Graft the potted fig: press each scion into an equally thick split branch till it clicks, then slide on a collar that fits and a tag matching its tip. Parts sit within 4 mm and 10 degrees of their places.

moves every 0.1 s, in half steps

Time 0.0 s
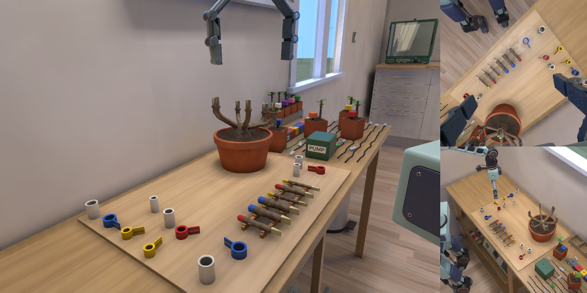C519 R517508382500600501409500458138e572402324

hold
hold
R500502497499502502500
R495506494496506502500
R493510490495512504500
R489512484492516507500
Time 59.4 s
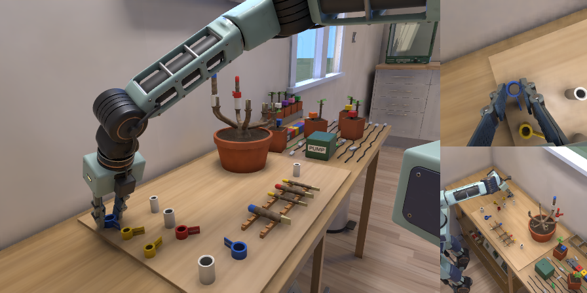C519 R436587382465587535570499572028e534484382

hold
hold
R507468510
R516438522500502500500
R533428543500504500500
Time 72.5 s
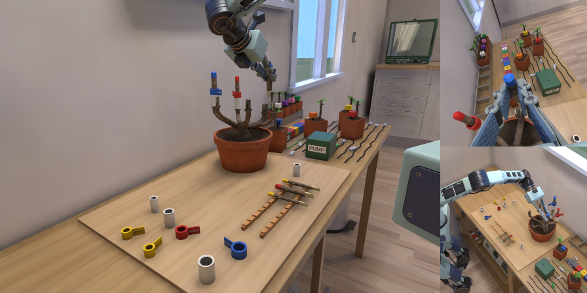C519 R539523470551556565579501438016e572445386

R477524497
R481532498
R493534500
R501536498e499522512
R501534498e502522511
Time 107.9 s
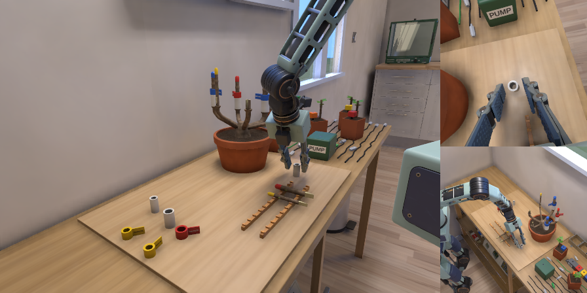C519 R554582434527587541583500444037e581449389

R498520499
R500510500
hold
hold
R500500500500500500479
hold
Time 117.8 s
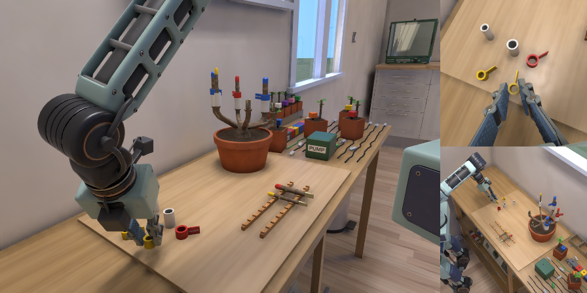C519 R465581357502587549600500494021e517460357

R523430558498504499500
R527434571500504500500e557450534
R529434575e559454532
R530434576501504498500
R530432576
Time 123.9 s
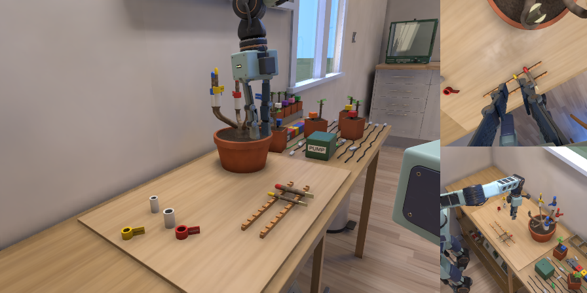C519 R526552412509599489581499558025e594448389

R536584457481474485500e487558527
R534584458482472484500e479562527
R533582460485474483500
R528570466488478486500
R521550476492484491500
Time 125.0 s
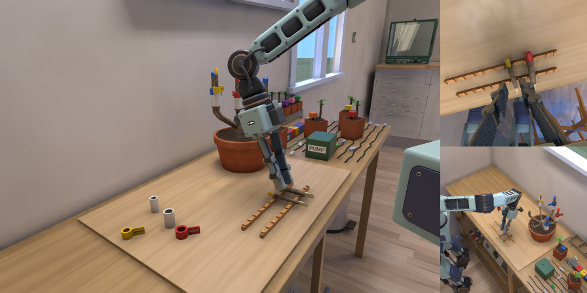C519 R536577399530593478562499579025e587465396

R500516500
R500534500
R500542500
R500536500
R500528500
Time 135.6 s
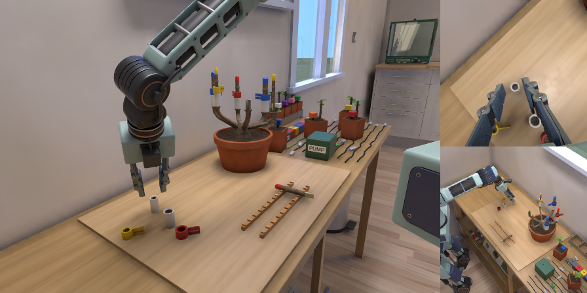C519 R459575392484587546594499534036e539463380

R502500501499500502500
R500500500
R500502500
R500518500
R500534500
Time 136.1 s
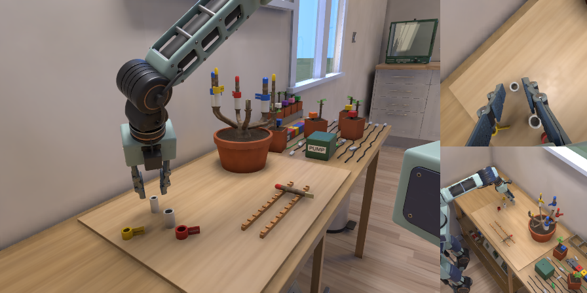C519 R460577392483587546594500534036e539464381

R500540500
R500536500e494530505
R500530500
R500520500
R500510500
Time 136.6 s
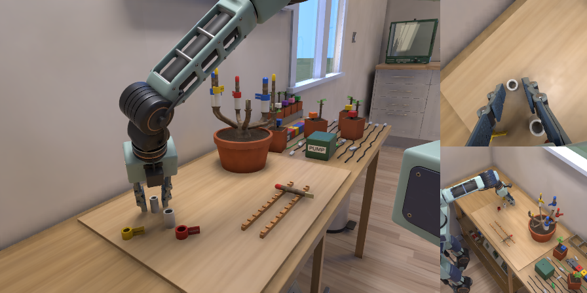C519 R459585392483587546594500534036e537470381

hold
hold
R500500500500500500480
hold
hold
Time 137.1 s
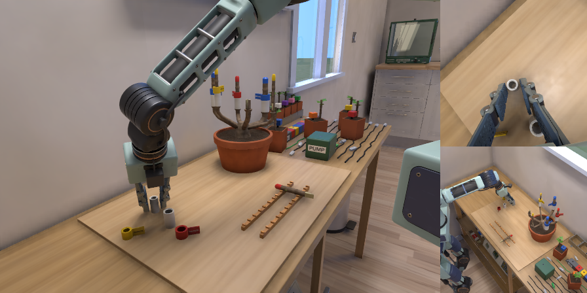C519 R459585392483587546594500534027e537471381

hold
hold
hold
R511468506500500500497
R525438514500502500497
R545424527500504500497
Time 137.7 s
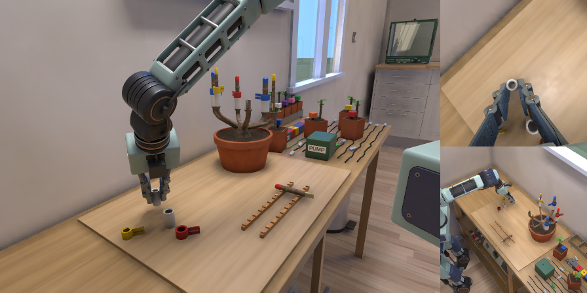C519 R462578393483587546594500534019e540465382

R562430535500504500500
R571432542500506500500
R576432543498508499500e580438508
R576434543498506499500e580442504
R576432545501506498500e579440495
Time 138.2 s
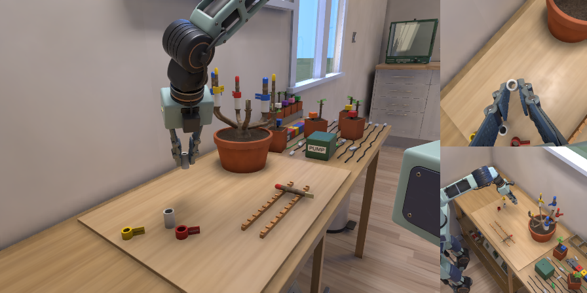C519 R481560404485587547596501529019e561447384

R576432543501506498500e578442487
R576434543498508499500
R576434543500508500500
R576434543501506498500
R576432543501506498500e574452466
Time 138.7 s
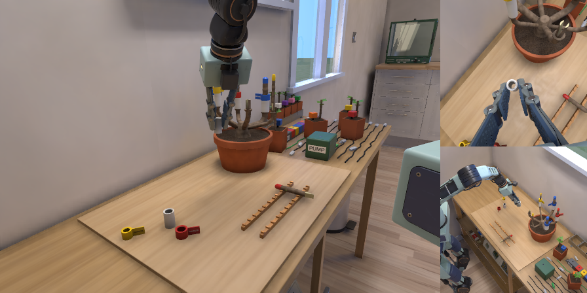C519 R501541415488587548597500524019e582431378

R576432545498508499500e575460464
R576434545500508500500e569462459
R576434545500506500500e564464456
R576432543501506498500e561470456
R576432543501506498500
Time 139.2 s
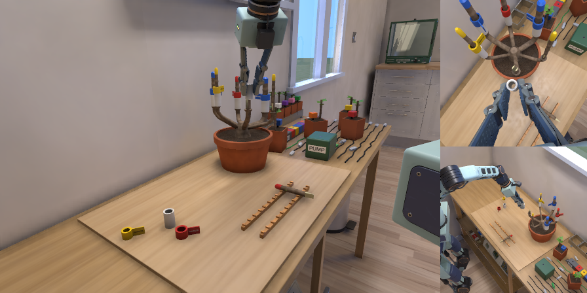C519 R520525426491587548598500518019e601421367

R576434543500508500500
R573436543500508500500
R560446536
R545460527501504498500
R523478515
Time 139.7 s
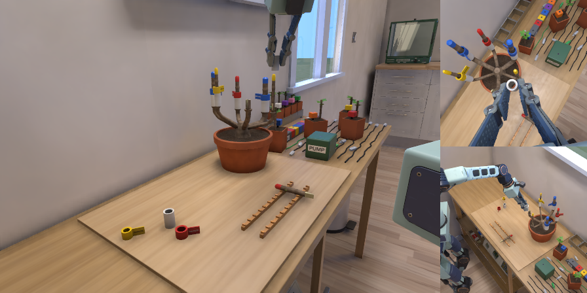C519 R539507437494587549599500513019e613417357

R509494504
hold
hold
R496506522
R493510542e497526540
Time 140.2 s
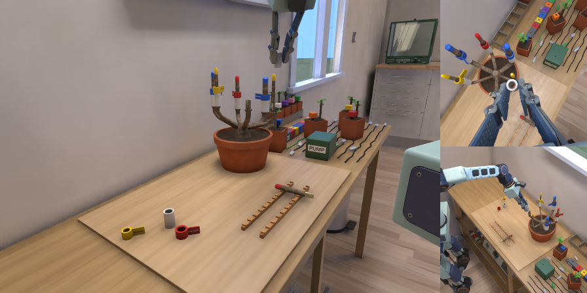C519 R540507439494587549599500512019e613418358

R494516544e497528540
R497520530
R497522513500500500500
R498526503
R499540502
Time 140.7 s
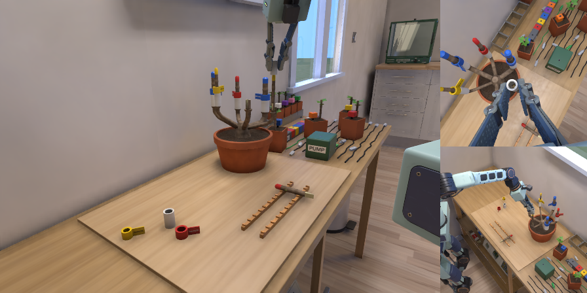C519 R539513446495587549599499512019e612423366

R500554500
R500566500
R500570500
R501570498e495528529
R500566497
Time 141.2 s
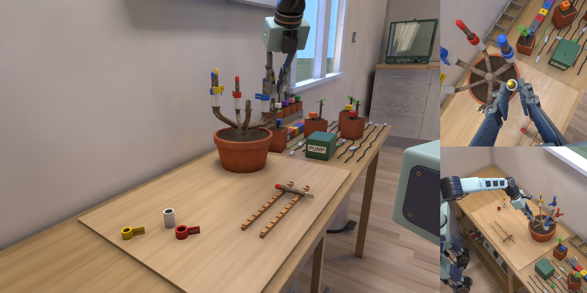C519 R539530446495587549599499512019e610428372

R500554500
R500538500500500500514
R501520498
hold
hold
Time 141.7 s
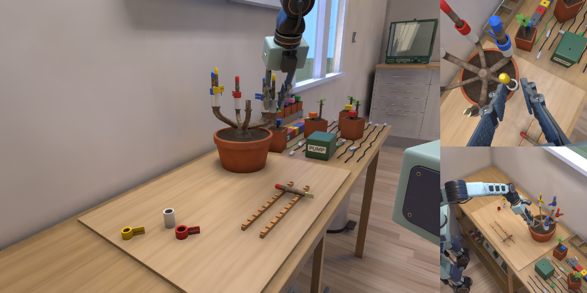C519 R539539446495587549599499512033e609432376

hold
hold
R498468489
R493440472500500500506
R473438457e494462465
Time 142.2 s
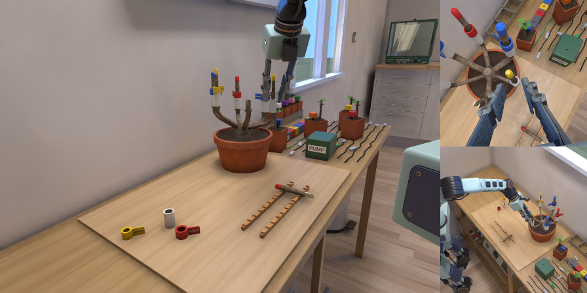C519 R538531442495587549599500512037e609428372

R452460448500498500500e479476481
R433488446498492499500e470488497
R428508443497486500500e464498508
R427526441497480500500e467508517
R427540441497474500500e468518526
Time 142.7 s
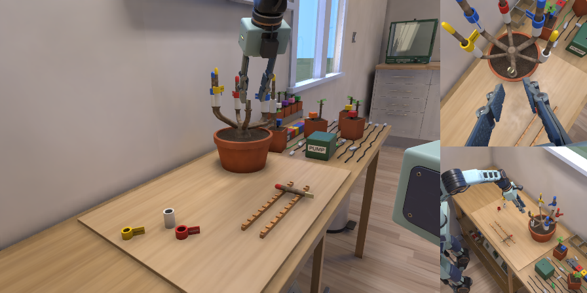C519 R520531427489588547597499524039e601425371

R427548441496470499500e469526531
R428546443496470499500e466528532
R428546443496470499500e461530531
R428546443497470500500e459532531
R428546443497470500500e454536530
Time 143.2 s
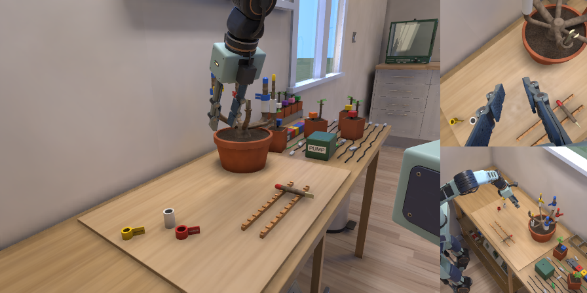C519 R500544411478589540587499550039e591433379

R428546443496470499500e451538528
R427546441497470498500e448540526
R428544443498470499500
R429546441498470499500
R428546443497470498500
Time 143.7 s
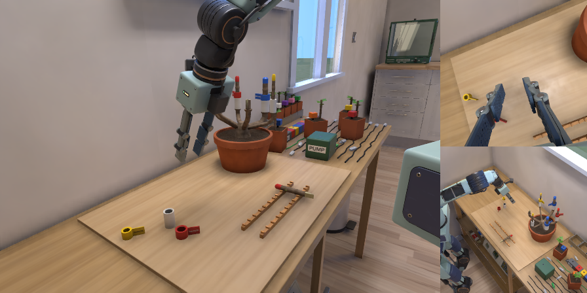C519 R483555397471590531572499570039e575443386

R428546443497470498500e441548515
R428546443497470500500e443550512
R428546443497470500500e440550507
R428544443498470499500e436550501
R429544441500470497500
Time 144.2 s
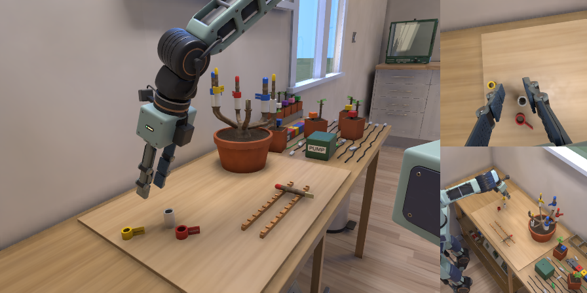C519 R461569380466592519547499588039e558456388

R431544445498472499500
R442536453498476499500
R458526466498482499500
R477514480500490500500
hold
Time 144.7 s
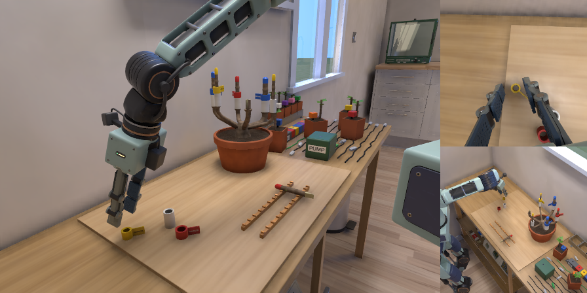C519 R450577370465593513532499595039e545466385

hold
hold
hold
R500516500
R500534500
